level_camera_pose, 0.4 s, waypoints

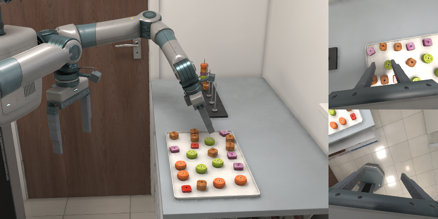R -259 569 1067, 0 100 0, -41 0 -91, 128. L 180 751 1511, 40 91 3, 5 1 -100, 56. Base. Camera 1644, 0 41 91, 100 0 0
R435642517500600500459500409128 L545688628540591503505501400056 B500500500

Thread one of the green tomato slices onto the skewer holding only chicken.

L545690622541591502505500400056
